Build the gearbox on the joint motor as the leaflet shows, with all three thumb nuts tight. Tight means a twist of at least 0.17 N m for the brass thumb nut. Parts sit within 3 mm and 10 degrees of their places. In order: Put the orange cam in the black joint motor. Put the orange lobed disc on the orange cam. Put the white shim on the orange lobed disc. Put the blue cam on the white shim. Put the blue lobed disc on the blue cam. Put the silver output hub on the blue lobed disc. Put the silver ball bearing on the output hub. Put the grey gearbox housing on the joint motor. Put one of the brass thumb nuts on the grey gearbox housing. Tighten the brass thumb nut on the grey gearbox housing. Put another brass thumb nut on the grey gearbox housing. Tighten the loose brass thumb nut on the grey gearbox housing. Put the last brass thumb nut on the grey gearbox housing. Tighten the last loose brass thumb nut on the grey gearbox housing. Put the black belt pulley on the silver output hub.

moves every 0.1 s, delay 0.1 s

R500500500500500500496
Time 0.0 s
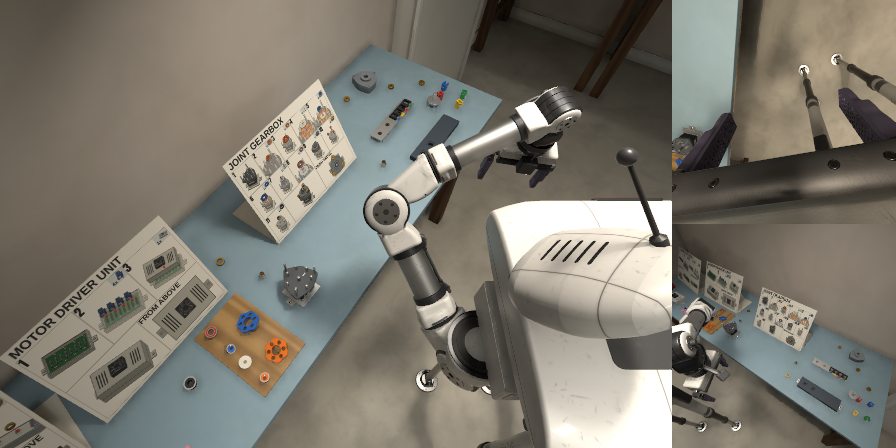C558 R597697402494600507599507485110e525678369

R497501499
R492503496500499500486
R482506493501497500500
R473510489501495500471
R463513486501494501500
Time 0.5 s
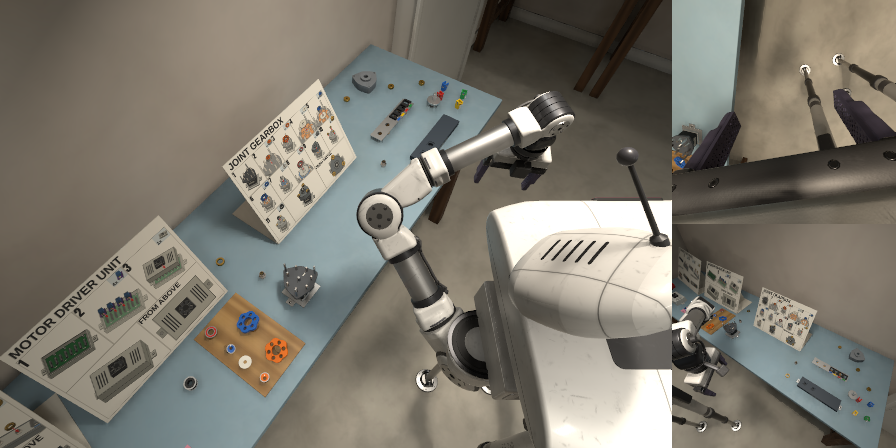C558 R590699399494599508599507489086e519680365

R456516482501493501480
R451517480501492501500
R449517479501492500484e458509452
R449517480502492500500e461507445
R449518479502492501486e466505439
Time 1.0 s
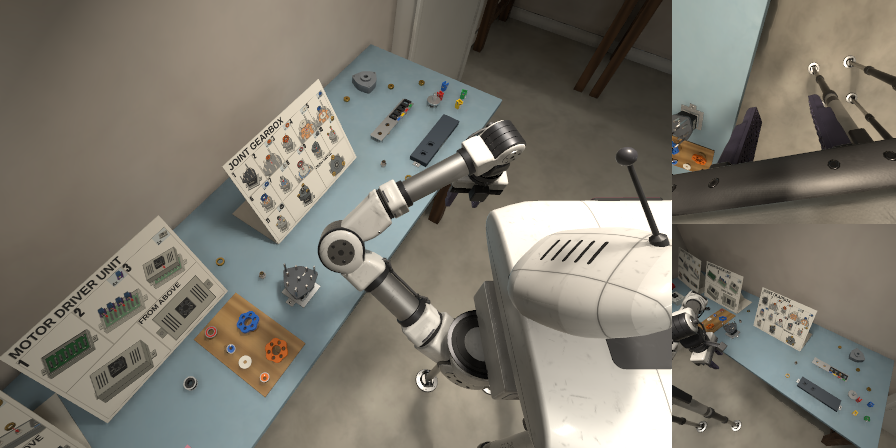C558 R566708389492599510600508503051e498686345

R449518479501492501500e470510440
R449518480501491501500e476507436
R449517480502491500500e482506431
R449518479502492501500e486510433
R449518478502492501500e492512434
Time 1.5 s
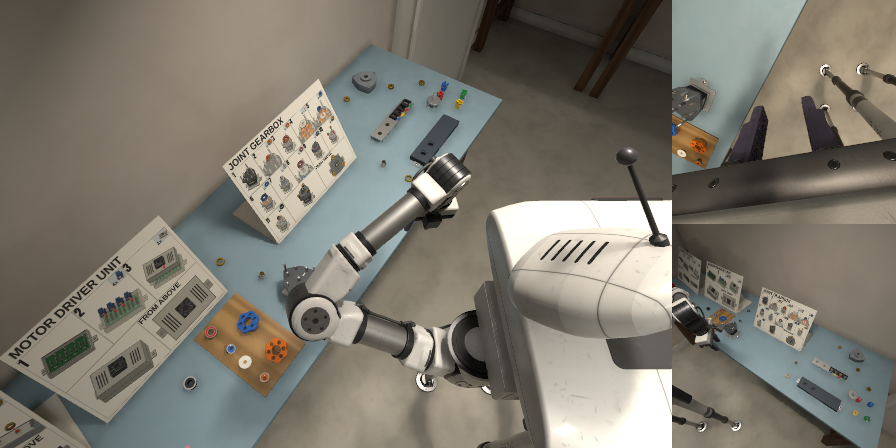C558 R540717378489599512598508518037e487691312

R449518478502492500500e498512434
R450517476502492500500e505508432
R452518474502492501500e508511436
R454519471502491501500e514511437
R455519468502491500500e518514439
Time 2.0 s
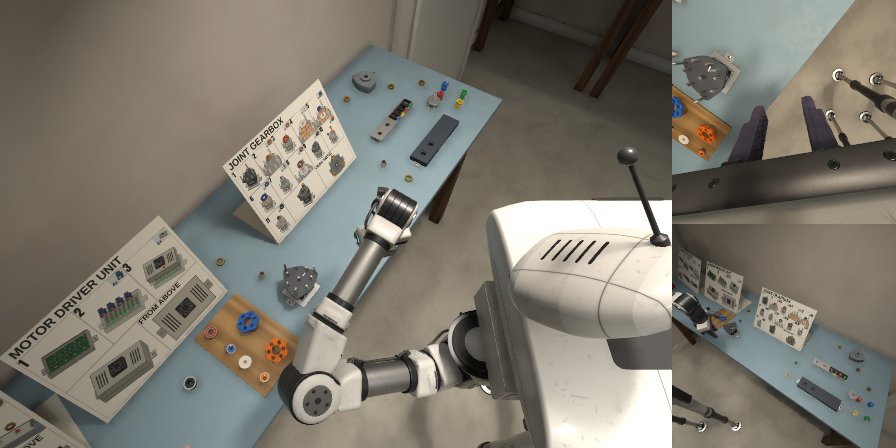C558 R516726365487598514594508532037e489697278

R458518464502491500500e524512439
R460518462502492501500e525517443
R462518460502492501500e523526451
R463519460502492500500e524529455
R463519459502492500500e533517455
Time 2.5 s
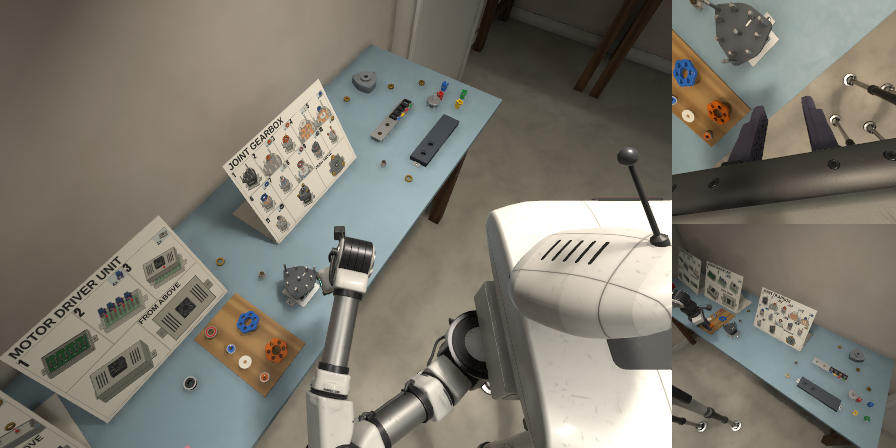C558 R496736345485598516589506546037e501708251

R463518459502492500500e535515458
R464517458502491500500
R464518459502491500500
R464519459502492500500
R464519459502492501500
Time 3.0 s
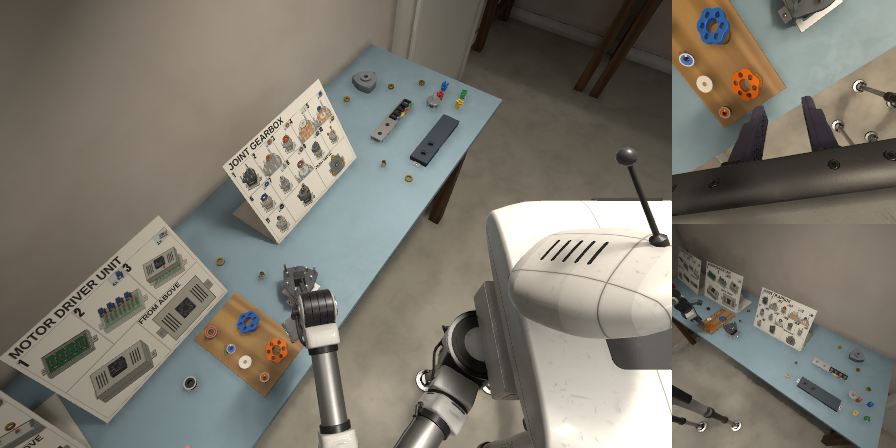C558 R478745324484597518581503558037e517719234

R465518460502492501500
R467517462502493500500
R471516468502494500500
R476516475502495500500
R481520483501496500500
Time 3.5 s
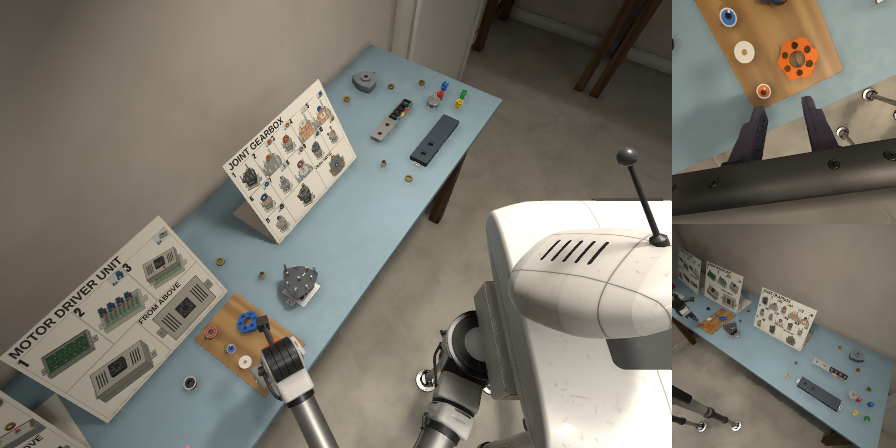C558 R463753307482596520574501567037e524727229

R485525491500497500500
R489524497
R493519501
R497512502
hold
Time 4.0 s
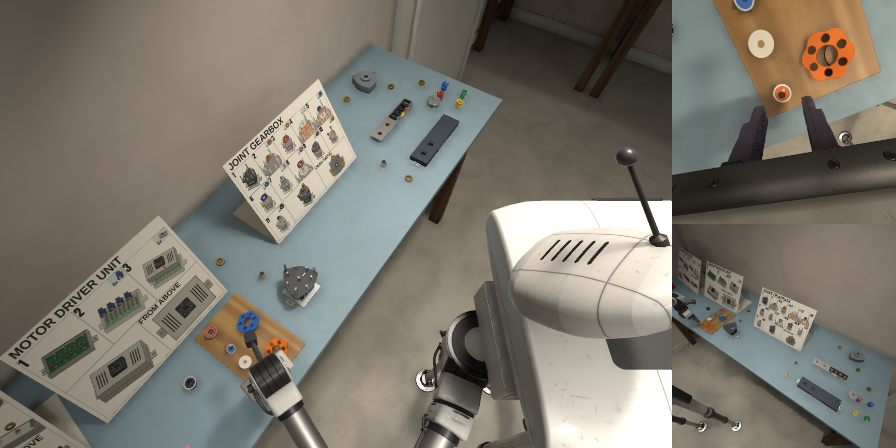C558 R457765304481596520572500569037e526734228

hold
hold
R500501500499499499500
R499503501497498497500
R497506502495497494500
R497509502493495491500
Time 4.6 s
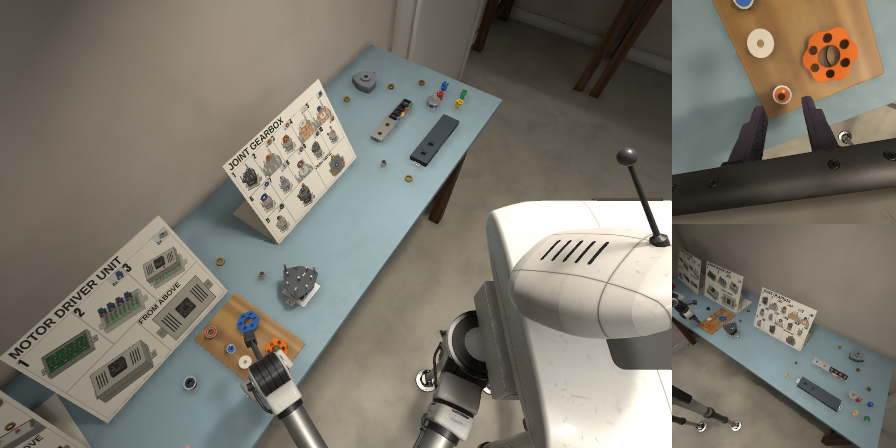C558 R457766305483597517571500571037e523732230

R496511501491494490500e475490517
R496512502490494490500
R497514502491495492500
R498516501494497494500
R499515500497498497500
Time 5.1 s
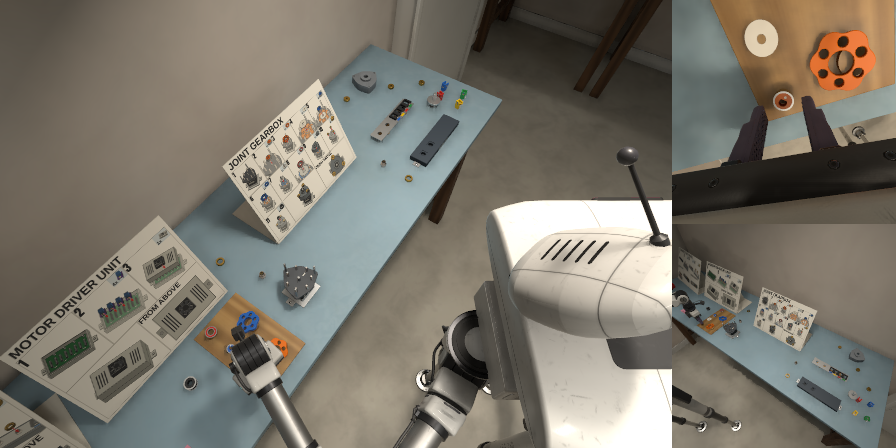C558 R455772306499600501564500577037e512728237

R499513500
R500508500
hold
hold
R500500500500501500480
hold
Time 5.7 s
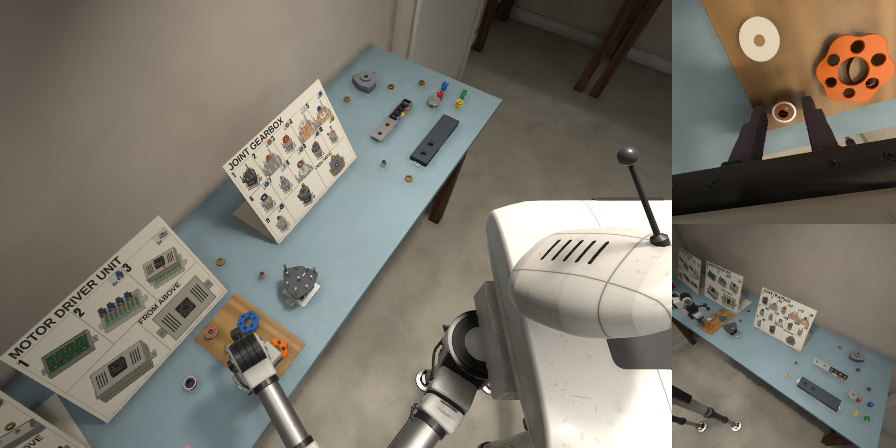C558 R455776306500600500563500577037e512729237

hold
hold
hold
hold
R500500500500499500492
hold
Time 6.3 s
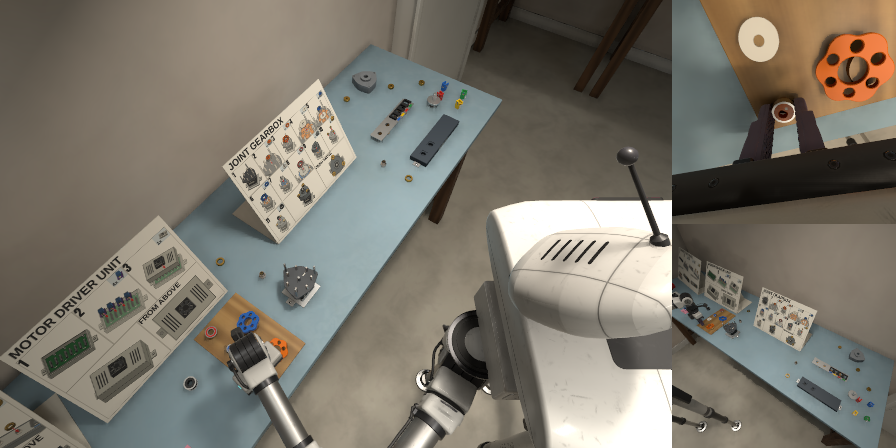C558 R455776306500600500564500577023e512729237

R500500500500500500500
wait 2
R500494500
R500486501
R501477503500501500500
R503471507500502500500e498468503
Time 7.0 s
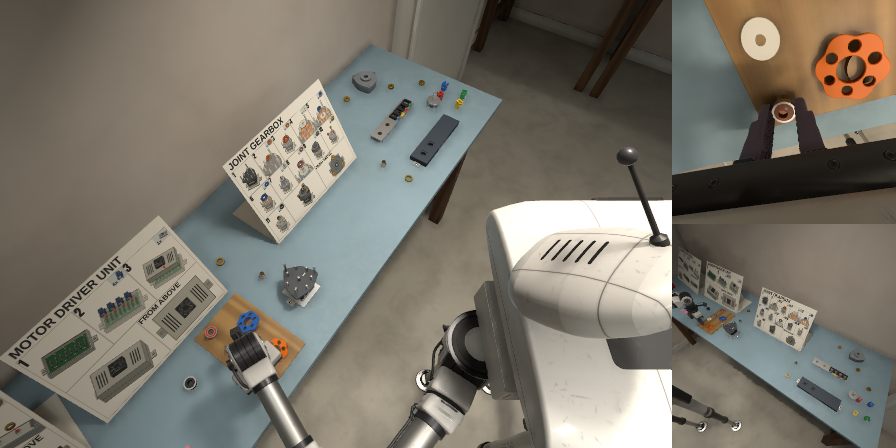C558 R455774306500600500564500577023e512728237

R505470515500506500500e495465507
R508474524500509500500e490475512
R511480534500513499500e484490516
R513483541500515499500
R515483547501517500500e480481525
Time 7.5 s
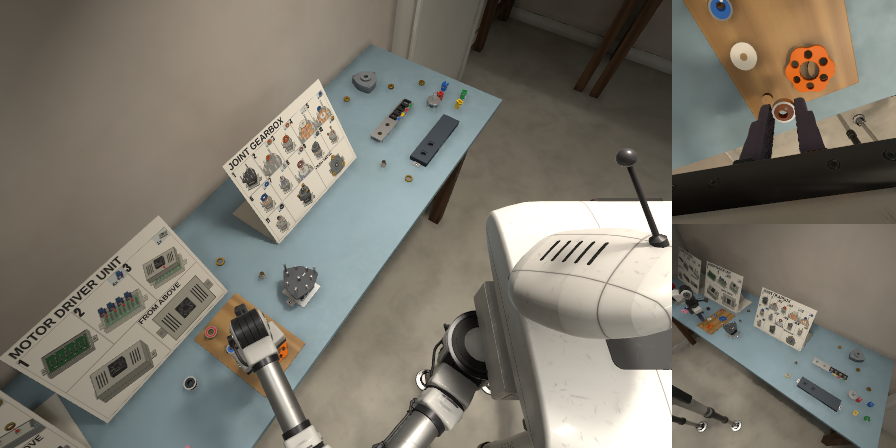C558 R459760317500600500574500567023e505715244

R516483549501518500500e482473527
R517483550501519500500e481477530
R517483551501519500500
R517483551501519500500
R516483549500518500500
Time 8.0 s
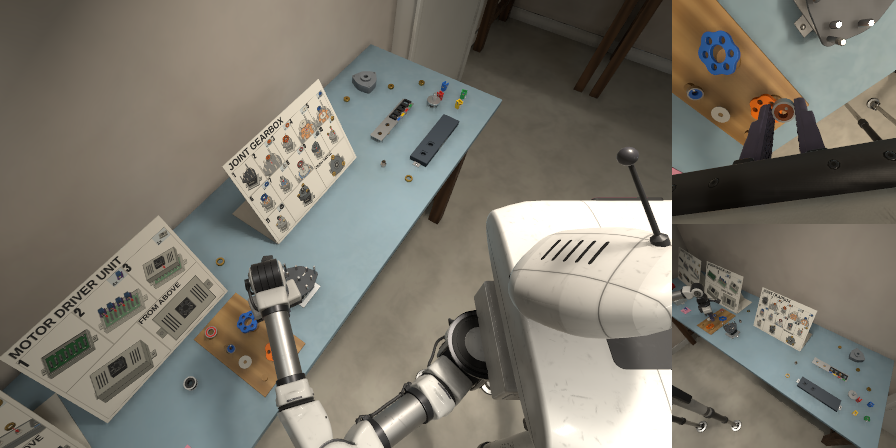C558 R466752340500600500591500543022e497707256

R515484545500516500500
R513487541501515500500
R511493534501513500500
R509502528501510500500
R506513519500507500500
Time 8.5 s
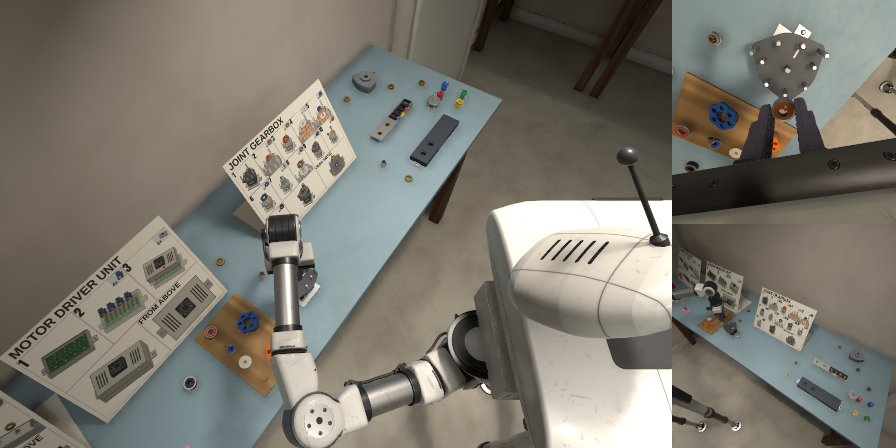C558 R473745362501600501599499515022e489702274

R504521511500504500500
R501521504
R500516501
R500509500
hold
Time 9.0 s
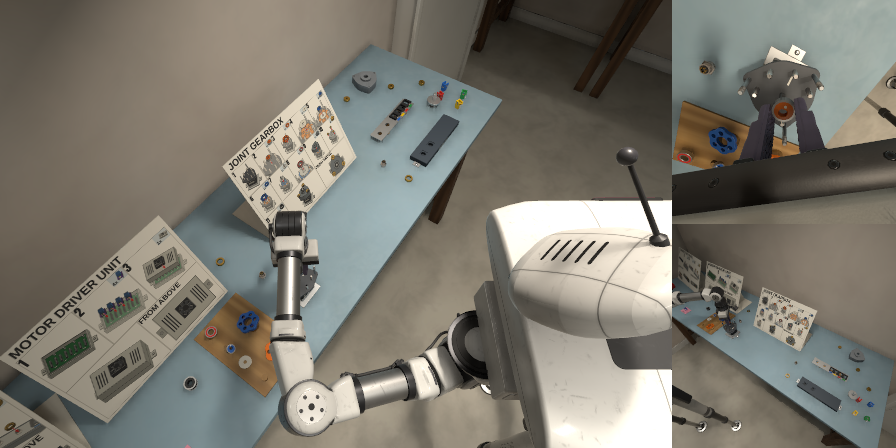C558 R474754367501600501600499509022e486706278

hold
hold
R500501500501502500500
R500502500502503500500
R499503499502505500500
R499504499502506500500
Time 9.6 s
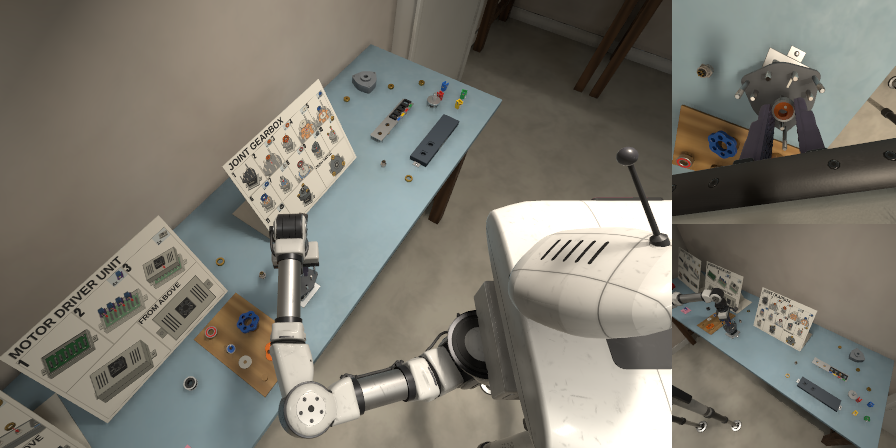C558 R474755367501600502600499506022e486708277

R499504499502506500500
R499503499502504500500
hold
R500501500
hold
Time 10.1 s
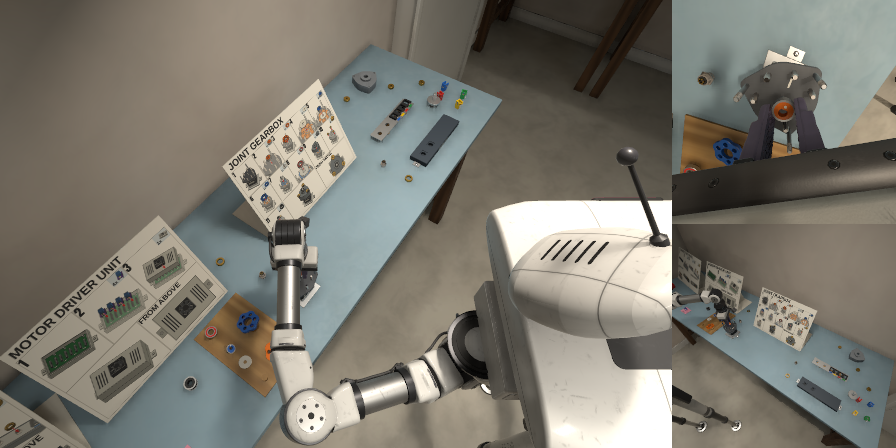C558 R474756367501600505600499499022e486709276

hold
R500505500
R500510500
R500513500
R500512500
R500512500
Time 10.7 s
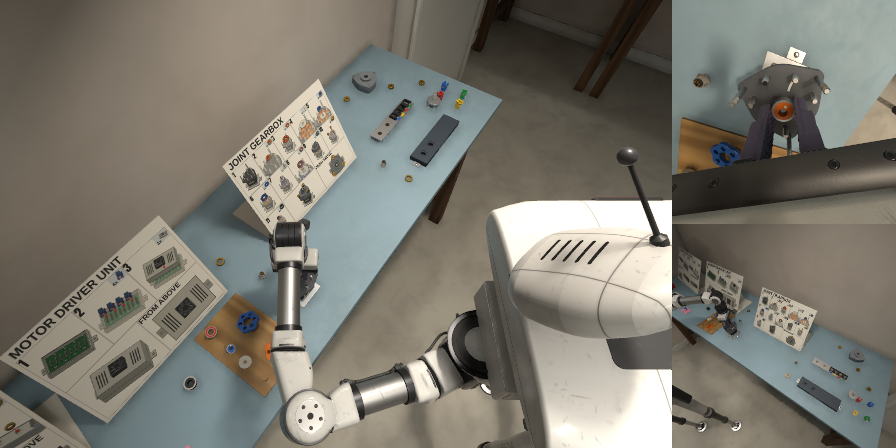C558 R474760367501600505600499499022e486712275

R500510500
R500506500
hold
R500501500
hold
R500501500500500500514
R500501500500500500508
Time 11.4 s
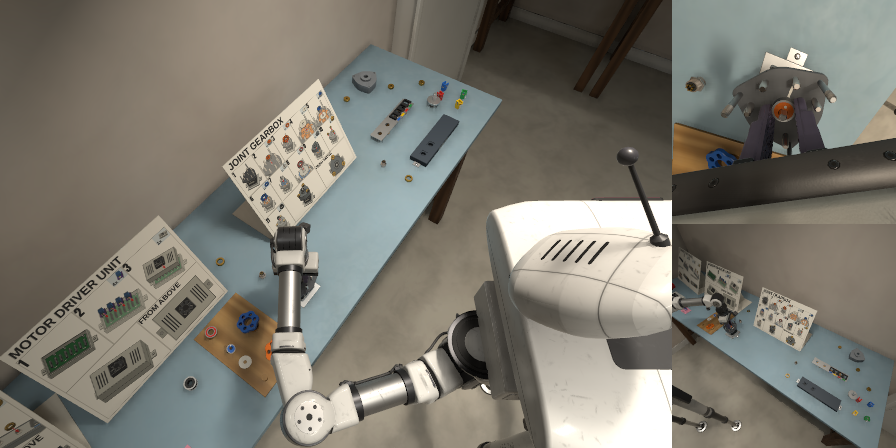C558 R474763367501600505600499499022e486713275

hold
hold
hold
hold
hold
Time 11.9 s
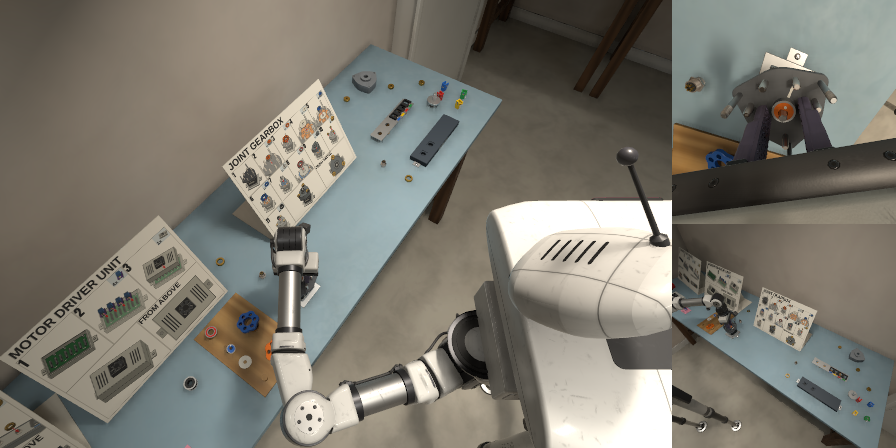C558 R474763367501600505600499499030e486713275

hold
R500494500
R500486500
R500476500
R500468500e502487502
R499465498e502488502
R498467494501501499512e504488497
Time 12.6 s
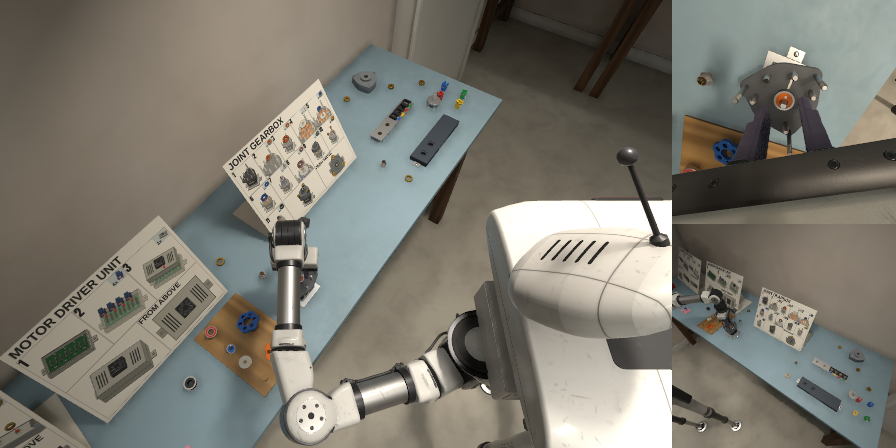C558 R474755367501600505600499499030e487709276

R494477485501502498500e506495487
R490489475501503498528
R486502464502504497500
R484510457503505496530
R482514451503505495500
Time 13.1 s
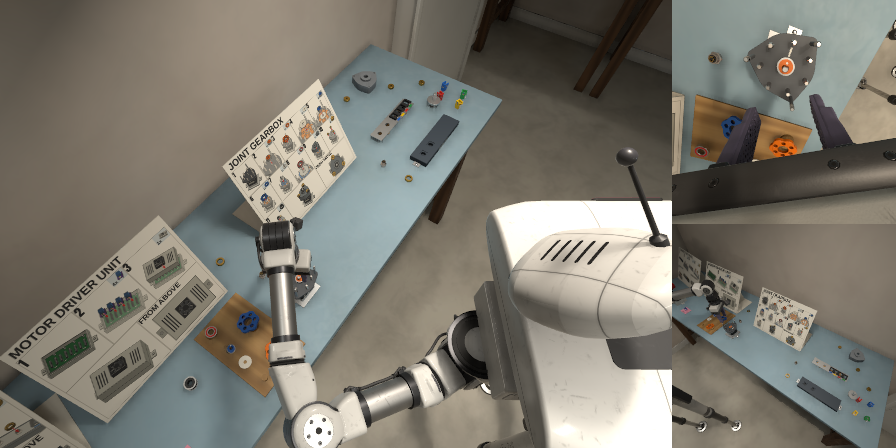C558 R470746355505600508600496494065e491710264

R482515449503506495500e522508462
R482515450503506496500e523505465
R483514453503505496500
R485514460503504497500
R488516468503503497500
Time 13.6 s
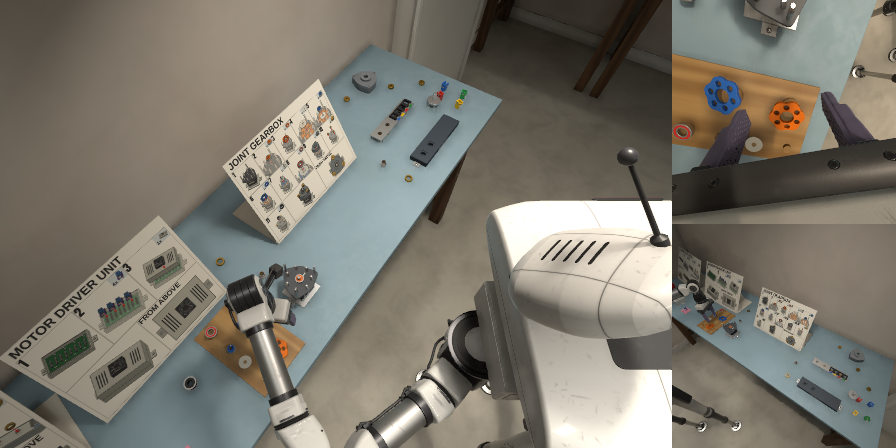C558 R462752333513598513598489484076e500715250

R494521479502503498500
R498525488
R501524496
R502517500
R502509501
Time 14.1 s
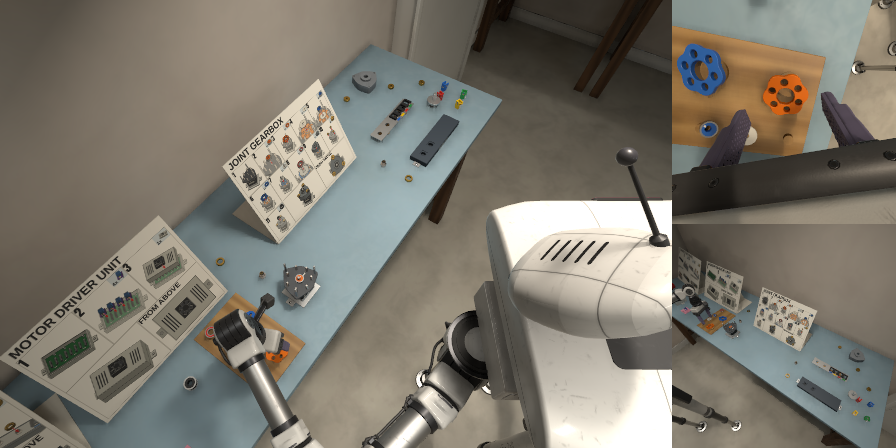C558 R459764323517597516597487480076e504724244

hold
hold
hold
R500506501
R501513502
R503520503
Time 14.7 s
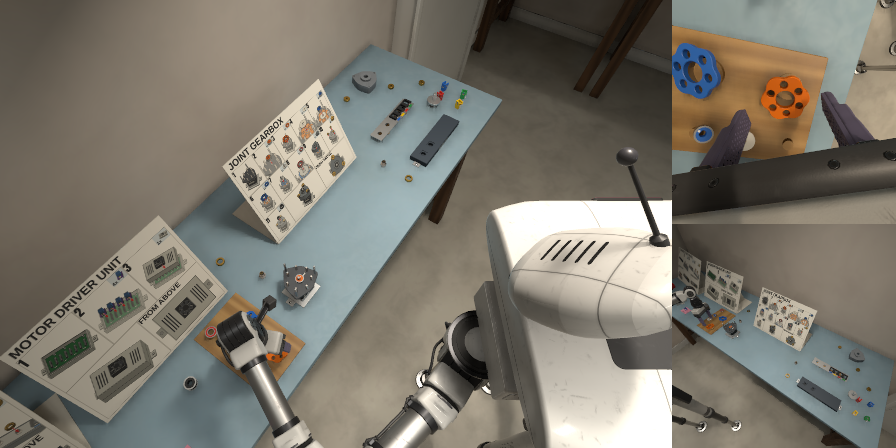C558 R460767323516597516597487480076e505726244

R504521503
R503519503
R502515502
R502509501
hold
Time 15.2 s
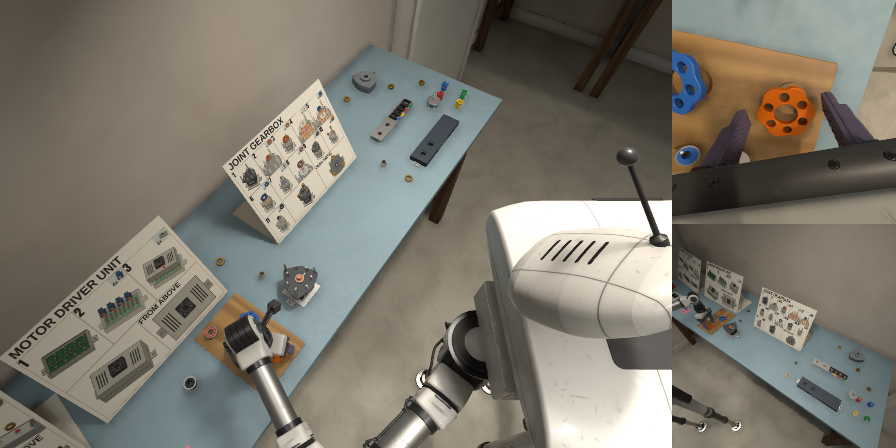C558 R461776324516597516597487480076e505730244

R500500500
R499500500500501500482
hold
R500500500
hold
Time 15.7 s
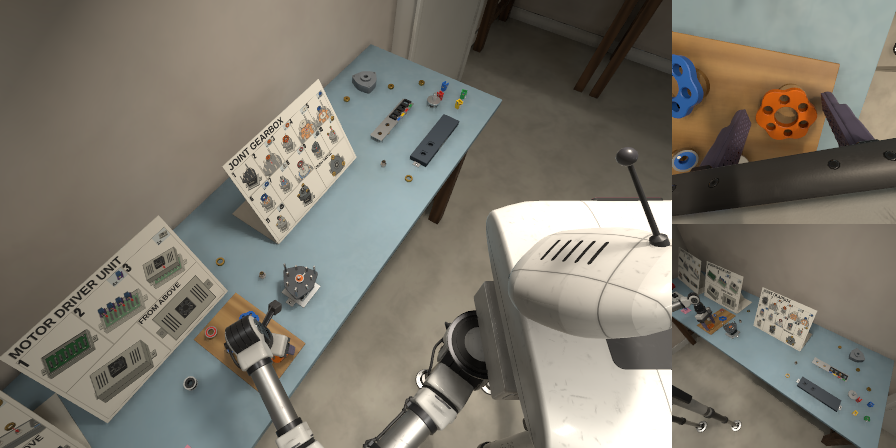C558 R461776324517597515597487479063e505730244

hold
R500500500500500500494
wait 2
R500488500
R500475500
R501465502501501500500
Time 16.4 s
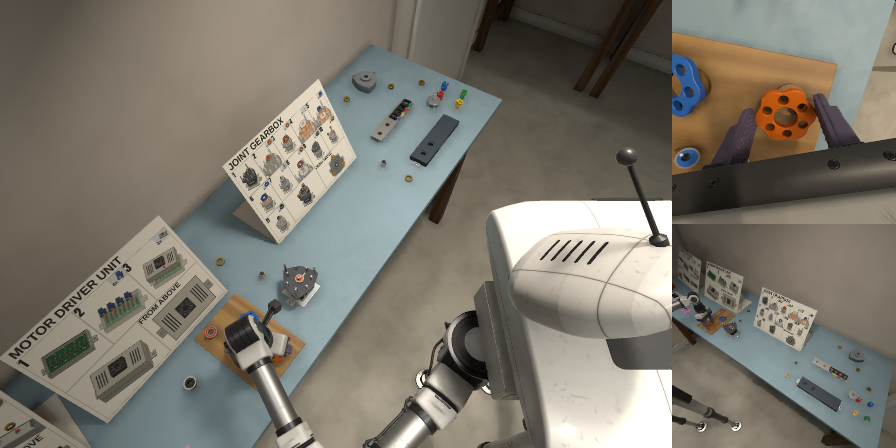C558 R461772324516597516597487479061e505727244

R502464504501503500500
R503464509500507502500
R505465514500512503500
R507469521500518505500e492472513
R510474526500523506500e491471516
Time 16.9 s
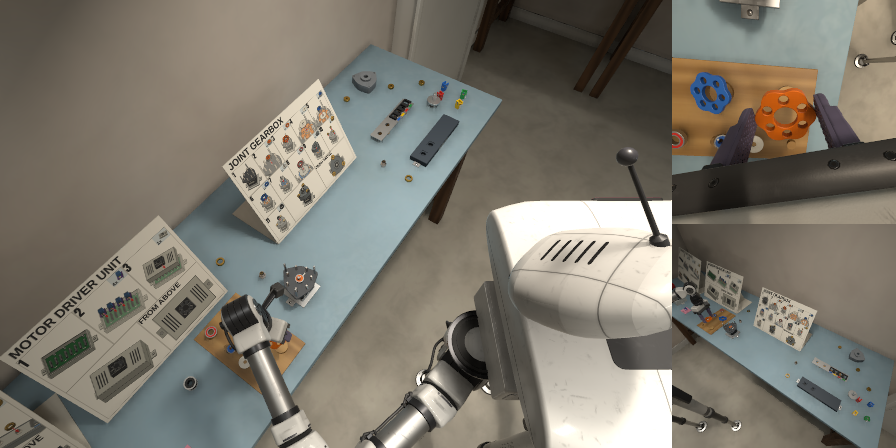C558 R463755329515598514594490467061e502720247

R512479534500529507500e486477523
R514484540500535508500
R515488543499538508500e481485533
R516491544499538508500e484478535
R516491544498538507500e485479537
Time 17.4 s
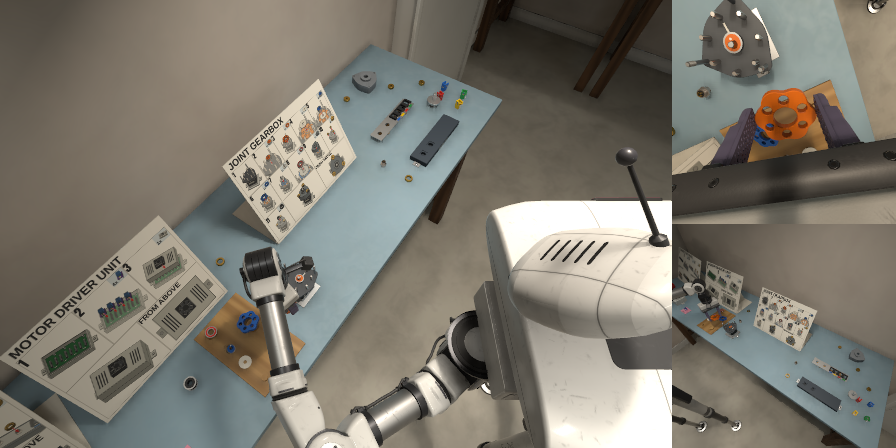C558 R469746347508599507562500421061e495709259

R515493542497537506500
R513499536497532505500
R510507528498525504500
R506516518499517502500
R504522510499509501500
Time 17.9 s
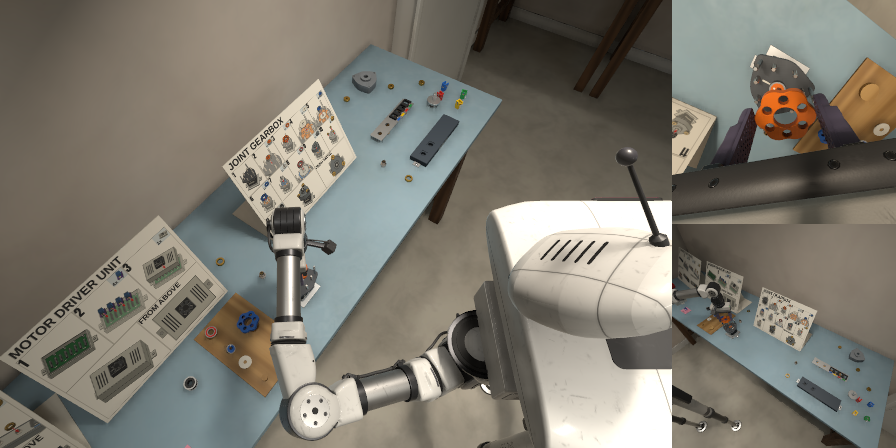C558 R475746365501600500511500401061e487703277

R501526504500504500500
R501525501
R500516500500500500500
hold
hold
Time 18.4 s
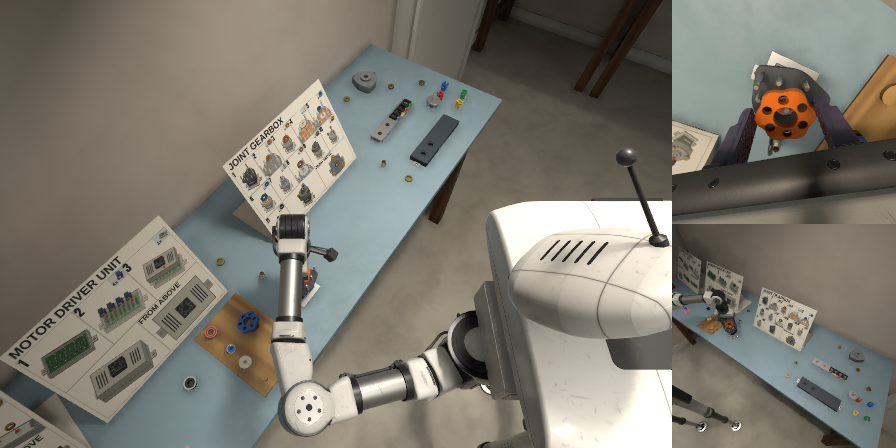C558 R476757367501600499505499400061e485709279

hold
R499504500
R499509499
R500512499
R500513500
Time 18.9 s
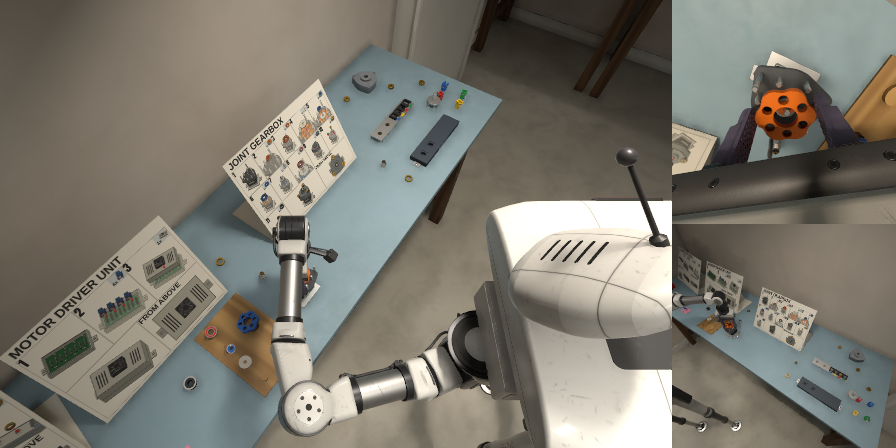C558 R476759367501600499505499400061e485710279

R500512500
R500510500
R500506500
hold
hold
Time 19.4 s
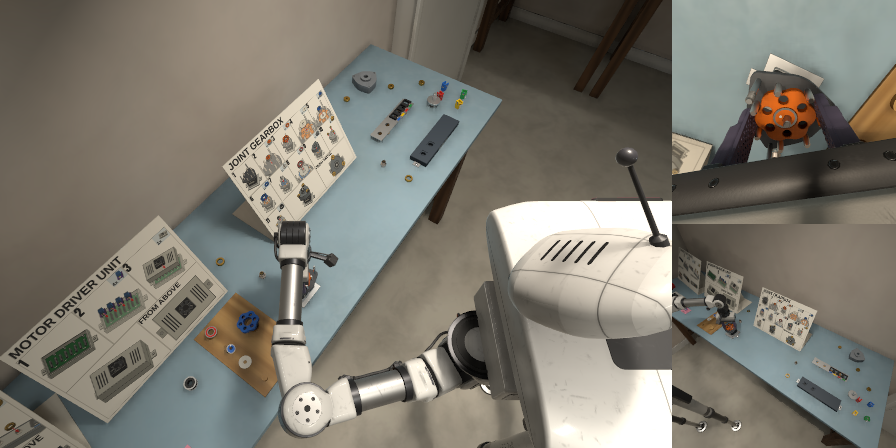C558 R476763367501600499505499400061e485712279

R500500500500500500515
R500500500500500500510
hold
hold
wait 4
R500494500
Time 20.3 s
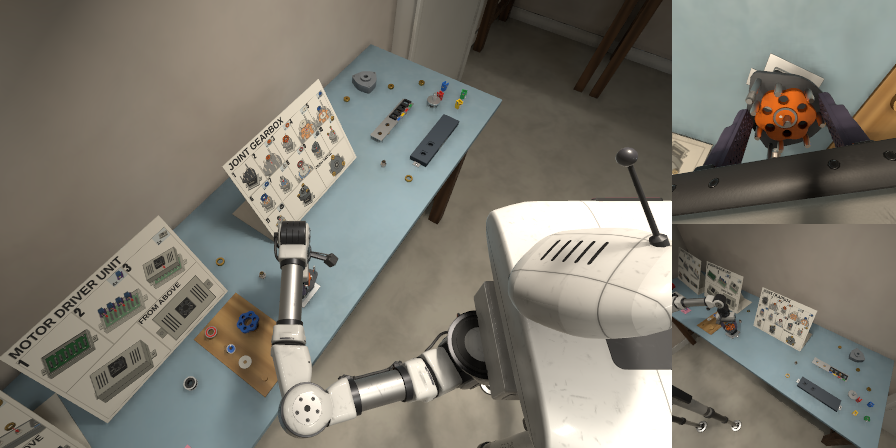C558 R476763367501600499505499400071e485712279

R500486500
R500474500
R500467500
R498464498500499500500
R495467494500498500494
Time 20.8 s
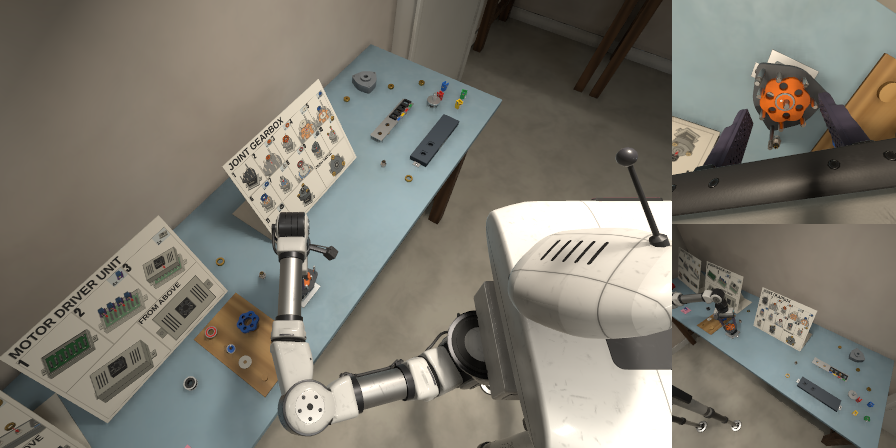C558 R475751367500600499506499400071e486706279

R490477485500495500500
R484489476500491500486
R477500467500487501500
R473507460499485501484
R470512455499484501500
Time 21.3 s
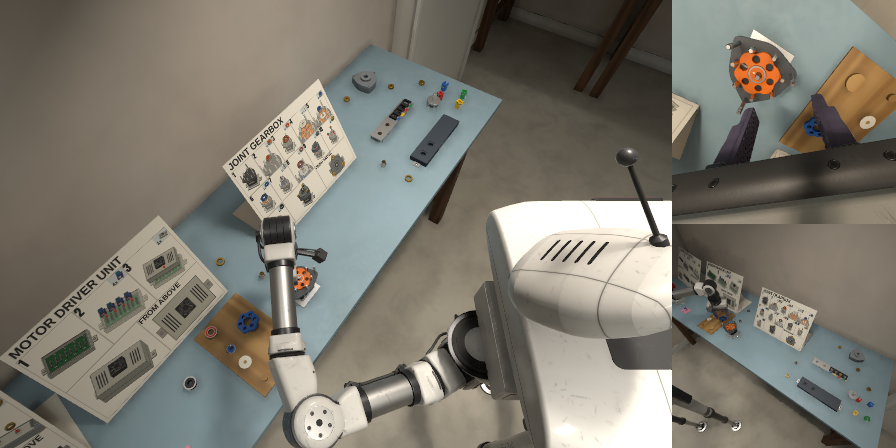C558 R466746354500600499522499403050e491704269

R468512453500483500495
R467512452500483501500
R468512452499483501500
R470512455499483501500
R472511458500484501500
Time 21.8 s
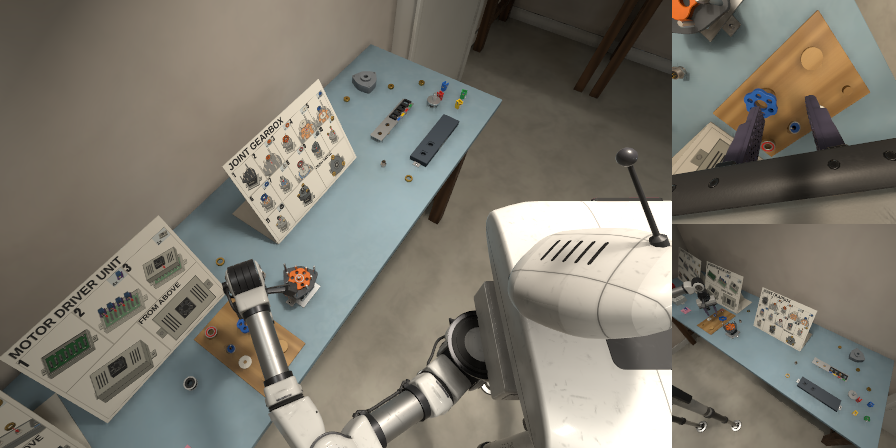C558 R451752330499600498550499414045e498708255

R476512464500487501500
R480514471500490501500
R486520480499493500500
R490524486499495500500
R495523493
